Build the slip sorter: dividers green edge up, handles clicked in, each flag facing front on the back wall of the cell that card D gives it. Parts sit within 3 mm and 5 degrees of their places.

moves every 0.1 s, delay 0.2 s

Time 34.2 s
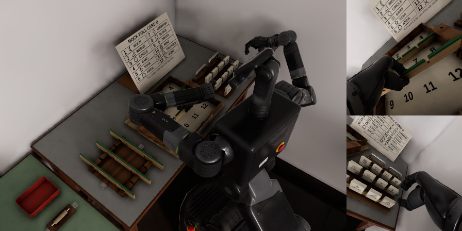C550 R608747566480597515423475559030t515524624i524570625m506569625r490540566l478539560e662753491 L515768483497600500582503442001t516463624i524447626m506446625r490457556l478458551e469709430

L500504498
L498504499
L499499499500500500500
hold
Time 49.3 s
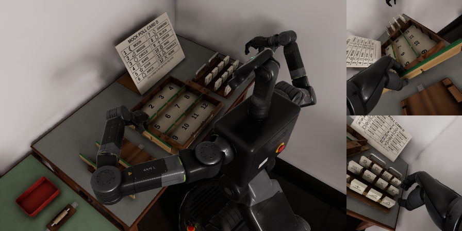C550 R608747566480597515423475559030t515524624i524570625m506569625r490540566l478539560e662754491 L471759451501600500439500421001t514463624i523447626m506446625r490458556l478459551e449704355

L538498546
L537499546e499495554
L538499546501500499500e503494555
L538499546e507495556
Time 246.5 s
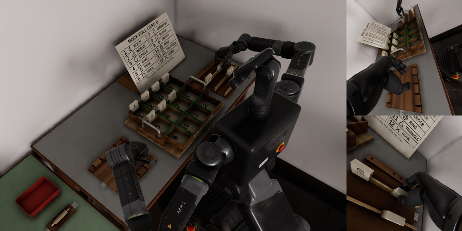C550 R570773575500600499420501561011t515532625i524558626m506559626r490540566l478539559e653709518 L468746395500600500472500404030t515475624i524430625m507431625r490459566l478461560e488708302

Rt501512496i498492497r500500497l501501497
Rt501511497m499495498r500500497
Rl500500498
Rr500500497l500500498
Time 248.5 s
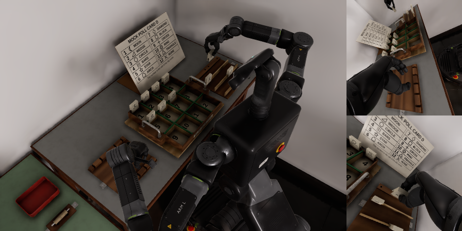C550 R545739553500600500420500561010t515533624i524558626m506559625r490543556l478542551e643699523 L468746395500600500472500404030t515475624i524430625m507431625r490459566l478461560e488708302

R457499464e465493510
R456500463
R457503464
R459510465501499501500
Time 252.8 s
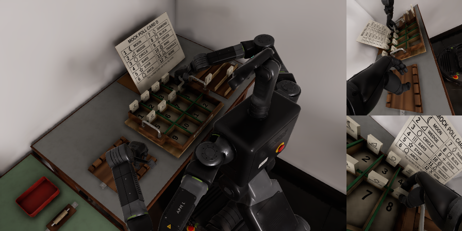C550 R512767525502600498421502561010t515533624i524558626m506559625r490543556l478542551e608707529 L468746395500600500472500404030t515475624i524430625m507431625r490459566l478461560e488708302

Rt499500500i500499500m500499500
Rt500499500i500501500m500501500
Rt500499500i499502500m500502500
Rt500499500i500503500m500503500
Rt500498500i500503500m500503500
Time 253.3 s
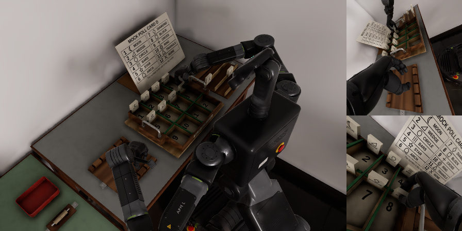C550 R512767525502600498421502561013t515531625i524559626m506559626r490543556l478542551e608707529 L468746395500600500472500404030t515475624i524430625m507431625r490459566l478461560e488708302

Rt500496500i500506500m500504500r500499504l500499503
Rt500498500
Ri500503500r500498507l501498506
Rr500500504l500499503
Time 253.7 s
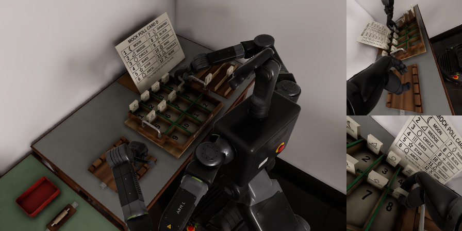C550 R512767525502600498421502561022t515528625i524565626m506564626r490542559l478541553e608707529 L468746395500600500472500404030t515475624i524430625m507431625r490459566l478461560e488708302

R501493501t500498500i500502500m500504500r500501503l500500503
R501482501r500500502l500500502
R506468502
R516458503
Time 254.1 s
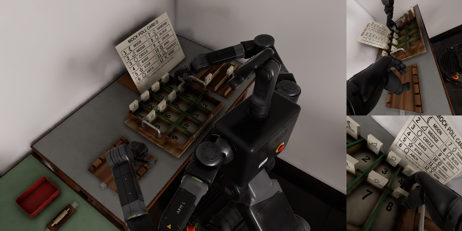C550 R512764525502600498421502561026t515527625i524567626m506567626r490542563l478540557e608706529 L468746395500600500472500404030t515475624i524430625m507431625r490459566l478461560e488708302

R531458507r500499501l501500501
R546469510500500500500e546484496
R556482513r500499501
R559492513r500500501l500499501
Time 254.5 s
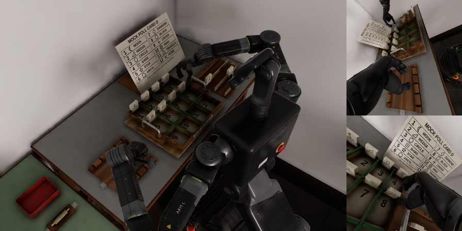C550 R520750527501600499421502561027t514526625i524568626m506568626r490541565l478540558e620700529 L468746395500600500472500404030t515475624i524430625m507431625r490459566l478461560e488708302

R559498513500500500500r500500501
R559500513
R559500513500499500500
R559500513500499500500
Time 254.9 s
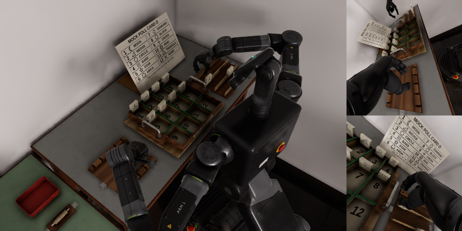C550 R543747532501600499421501561027t514526625i524568626m506568626r490540566l478539560e644701523 L468746395500600500472500404030t515475624i524430625m507431625r490459566l478461560e488708302

R559501513
R559503514500500500500
R555510513
R548518512
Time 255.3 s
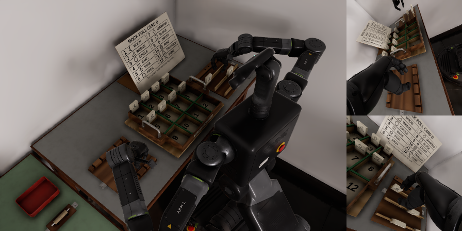C550 R566748537500600500420500560027t514526625i524568626m506568626r490540566l478539560e666703509 L468746395500600500472500404030t515475624i524430625m507431625r490459566l478461560e488708302

R537527509500500500500e525505472
R525534507e516505482
R514534504e507503491
R506527502e502500498
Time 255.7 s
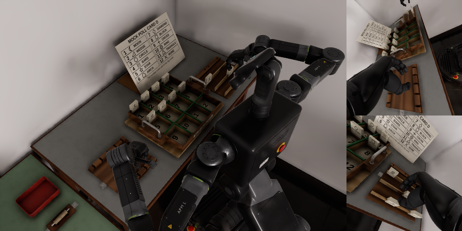C550 R585757541500600500420500560027t514526625i524568626m506568626r490540566l478539560e677705498 L469746395500600500472500404030t515475624i524430625m507431625r490459566l478461560e488709302

R501517501e500500501
R499508500e500500501
Re500501500
hold
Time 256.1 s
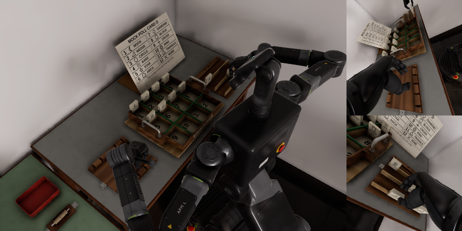C550 R587766542500600500420500560027t514526625i524568626m506568626r490540566l478539560e677705497 L468746395500600500472500404030t515475624i524430625m507431625r490459566l478461560e488708302

hold
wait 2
R499500501
R498500501
hold
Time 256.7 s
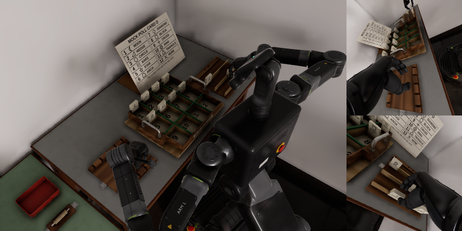C550 R587765542500600500420500560027t514526625i524568626m506568626r490540566l478539560e677705497 L468746395500600500472500404030t515475624i524430625m507431625r490459566l478461560e488708302

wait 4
R499500501
hold
hold
hold
R499509501t501503499i500497499m500498499
R498518501t501508498i500495498m500496498r500500498l501501499
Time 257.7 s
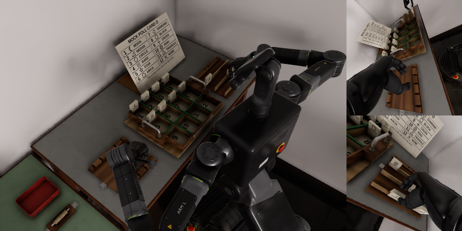C550 R586766542500600500420500560027t514526625i524567626m506568626r490540566l478539560e677705497 L468746395500600500472500404030t515475624i524430625m507431625r490459566l478461560e488708302

R498521501t500502499i500497499m500499499r501500500l501500500
R498516501t500504500i500498500m500498500r500500499l500500499
R499509500t500506499i499497500m500497500r500500497l500500497
Rt501509498i499496499m500496499l501500497
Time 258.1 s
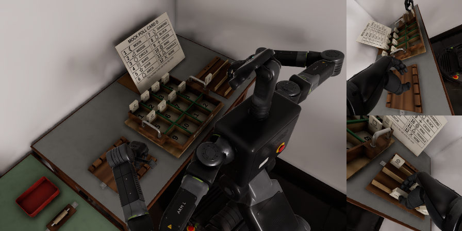C550 R586772542500600500420500560019t515530623i524564625m506566624r491540565l479539559e676706499 L468746395500600500472500404030t515475624i524430625m507431625r490459566l478461560e488708302

Rt500496501i500503501m500501501r500500502l500500501
R499500501t500495501i501502500m500500501l500500503
Rm500497501
hold
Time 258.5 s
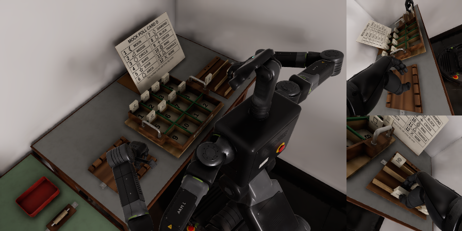C550 R586773542500600500420500560018t515531624i523564625m506564625r490540565l479539559e676706499 L469746395500600500472500404030t515475624i524430625m507431625r490459566l478461560e488708302

Ri500501500m500495500
Ri500502501m500495500
Rm500495500
Rm500498500
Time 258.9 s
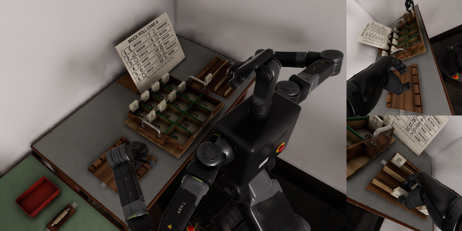C550 R586773542500600500420500560017t515529624i524564625m506559625r490540566l479539560e676706499 L468746395500600500472500404030t515475624i524430625m507431625r490459566l478461560e488708302

Rt500504500i500498500m500499499r500500499
Rt501508498i499496499m500497498r500500497l500500498
Rt501511497i499495498m500495497l501500497
Rr500500497
Ri500497499m499492497r500500497l501501497
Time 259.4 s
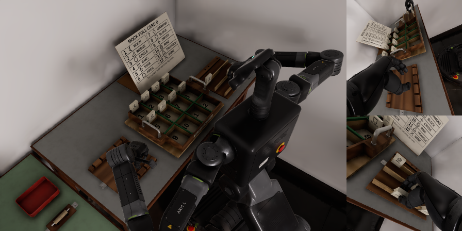C550 R586773542500600500420500560012t516533623i523561624m506559625r490540564l479539557e676706499 L469746395500600500472500404030t515475624i524430625m507431625r490459566l478461560e488708302

Rr500500497
Ri500498500r500500497l500500498
Rt500508498r500500497l500500498
hold
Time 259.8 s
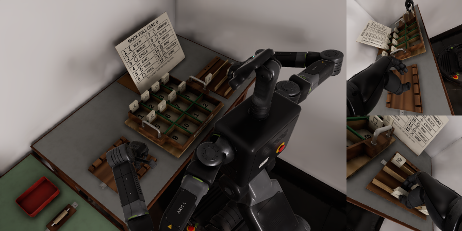C550 R586773542500600500420500560011t515533623i523560624m506558626r490540561l479540555e676706499 L468746395500600500472500404030t515475624i524430625m507431625r490459566l478461560e488708302

R500494500r500501497l500501498
R500483501
R498467500
R494454498r499501499l500501499
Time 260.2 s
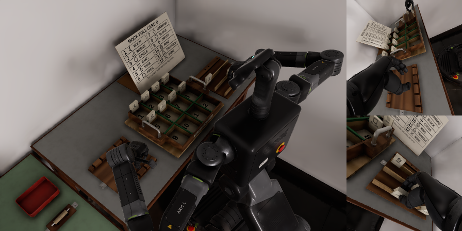C550 R586771542500600500420500560011t515533624i523559624m506558626r490541557l479541553e676705498 L468746395500600500472500404030t515475624i524430625m507431625r490459566l478461560e488709302

R486448494
R477450490
R465460485t499509498i500498499r500502499l500500499
R455474480
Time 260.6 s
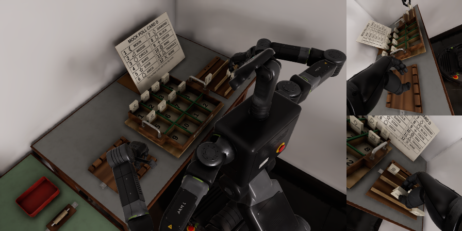C550 R580750539500600500420500560011t516533624i523560624m506557625r490542557l478542552e675705500 L469746395500600500472500404030t515475624i524430625m507431625r490459566l478461560e488708302

R449486476500500500500e463493536
R448495474e458491535
R448498472e452490534
R449500470
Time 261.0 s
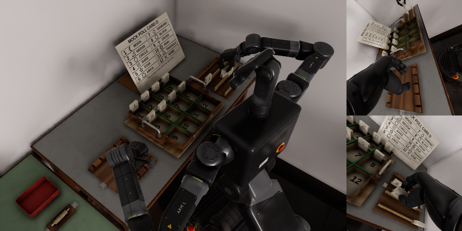C550 R563745531500600500420500560011t516533624i523560624m506557625r490543556l478541551e661702513 L468746395500600500472500404030t515475624i524430625m507431625r490459566l478461560e488708302

R451499467
R453499464
R456500462
R458500460500500501500e439493515
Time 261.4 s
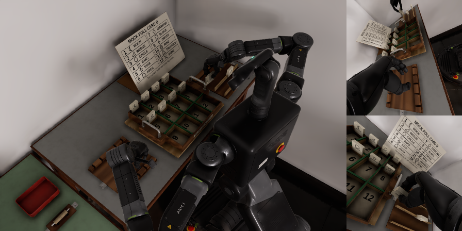C550 R541745515500600500420500560011t516533624i523560624m506557625r490543556l478541551e640699524 L468746395500600500472500404030t515475624i524430625m507431625r490459566l478461560e488709302

R459499458e435492510
R460499456e433490505
R462500456
R464500455
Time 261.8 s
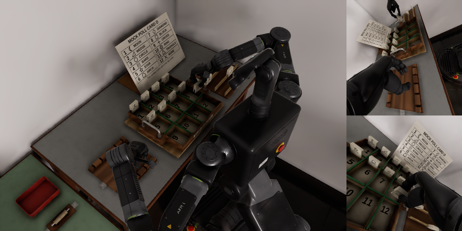C550 R525745498499600500420499560011t516533624i523560624m506557625r490543556l478541551e614696529 L468746395500600500472500404030t515475624i524430625m507431625r490459566l478461560e488708302

R466500454
R466499453e435494484
R466499454e437492478
R467501454501500501500
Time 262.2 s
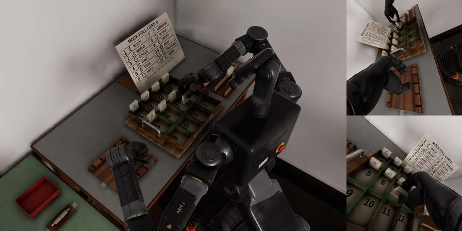C550 R511745479499600500420499561011t516533624i523560624m506557625r490543556l478541551e588694525 L468746395500600500472500404030t515475624i524430625m507431625r490459566l478461560e488708302

R468505455
R471513458t498509497i499497499
R476521466
R483528477
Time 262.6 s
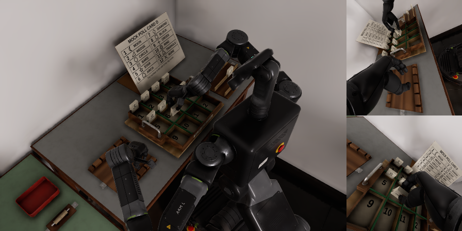C550 R500747464499600501420498561011t516533624i523560624m506557625r490543556l478541551e566694514 L468746395500600500472500404030t515475624i524430625m507431625r490459566l478461560e488708302

R491530487e483515488
R497525495
R500516499
hold
